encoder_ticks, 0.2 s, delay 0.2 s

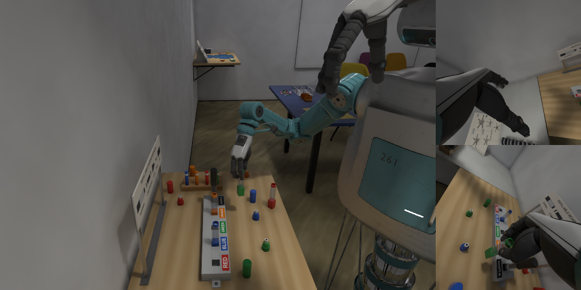R joints -13 41 35 128 67 -87 -19, 342 -395 969, -1 0 -100, 89 45 -1, 12, tips 15 31 124, 25 58 125, 6 58 125. L joints 123 7 -60 75 72 -115 61, 472 27 1383, 0 0 -100, -100 0 0, 96, tips 15 12 123, 21 -106 124, 4 -106 125. Torso joints 350. Base. Camera 834 252 1465, -48 -77 -43, -85 53 -1
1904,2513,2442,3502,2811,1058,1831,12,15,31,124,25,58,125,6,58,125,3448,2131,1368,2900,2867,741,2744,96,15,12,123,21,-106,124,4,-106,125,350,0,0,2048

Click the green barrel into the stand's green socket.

2145,2537,2174,3383,2669,1101,1962,0,18,56,114,21,44,120,6,46,119,3448,2130,1368,2899,2867,741,2743,96,15,12,123,21,-106,124,4,-106,125,350,0,0,2048
